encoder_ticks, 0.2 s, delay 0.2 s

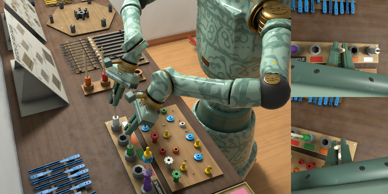R joints 90 -3 -93 69 -146 75 34, 596 118 913, 49 23 -84, 43 -90 0, 8. L joints 91 55 -94 104 76 -66 -113, 596 266 915, 54 -10 -83, -18 -98 0, 8. Torso joints 292. Base. Camera 834 966 1706, -29 -69 -66, -92 39 0
3068,2014,995,2838,389,2903,2431,8,3083,2678,976,3232,2908,1300,760,8,292,0,0,2048

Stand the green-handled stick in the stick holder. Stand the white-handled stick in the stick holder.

3066,2013,995,2834,390,2901,2430,40,3083,2678,976,3230,2916,1301,756,40,292,0,0,2048
